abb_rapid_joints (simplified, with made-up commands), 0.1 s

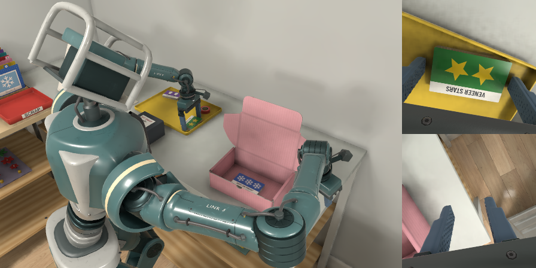R joints 120 65 -122 101 -91 67 35, 514 -362 141, 33 -1 -94, 1 -100 1, 40. L joints 94 55 -111 86 -82 68 -37, 510 326 20, 4 -10 -99, -91 -42 1, 107. Torso joints 331. Base. Camera -138 -747 882, 44 67 -60, 83 -56 -2
T_ROB_R: MoveAbsJ [119.7,65.1,-122.0,101.4,-90.6,67.1,34.7], v10, fine, tool0;
T_ROB_R: g_MoveTo 40.5;
T_ROB_L: MoveAbsJ [94.5,54.9,-111.2,85.8,-81.8,68.1,-36.7], v10, fine, tool0;
T_ROB_L: g_MoveTo 107.2;
Set_torso [331.0];
Set_base [0.0,0.0,0.0];

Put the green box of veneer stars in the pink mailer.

T_ROB_L: g_MoveTo 103.2;
Set_base [0.0,-0.2,0.0];
